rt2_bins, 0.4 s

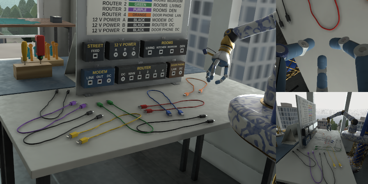R 464 12 911, -29 53 -80, 41 -68 -60, 30, tips 0 -23 146, 20 11 147, -20 12 146. Base. Camera -709 980 1315, 85 -41 -32, -41 -91 7

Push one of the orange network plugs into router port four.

0 191 158 116 128 128 128 201 128 128 128 128 128 128 128 128 128 128 128 128
